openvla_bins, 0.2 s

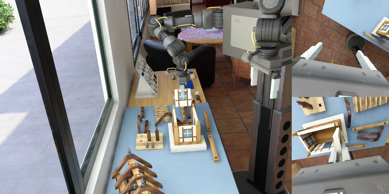R 220 -25 1712, 10 90 42, 1 -42 91, 11. L 416 -32 1009, 10 90 43, -21 -40 89, 110. Base. Camera 978, -10 -90 -42

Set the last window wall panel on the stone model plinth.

129 133 130 128 128 128 0 128 128 128 128 128 128 255 128 128 128
